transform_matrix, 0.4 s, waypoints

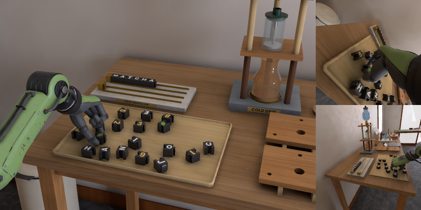R 428 -215 25, 15 -38 -91, 93 38 0, 20, tips 15 22 124, 15 72 125, 7 43 74, -10 40 66. Base. Camera -245 -778 596, 76 44 -49, 50 -87 0
matrix: -0.344 0.926 0.154 0.428 0.846 0.377 -0.377 -0.215 -0.408 0.001 -0.913 0.025; gripper: 0.020; thumb: 0.015 0.022 0.124; index: 0.015 0.072 0.125; middle: 0.007 0.043 0.074; ring: -0.010 0.040 0.066
base: 0.000 0.000 0.000

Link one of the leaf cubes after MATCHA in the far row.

matrix: -0.343 0.927 0.154 0.430 0.846 0.376 -0.378 -0.215 -0.408 0.001 -0.913 0.025; gripper: 0.011; thumb: 0.015 0.029 0.124; index: 0.015 0.066 0.125
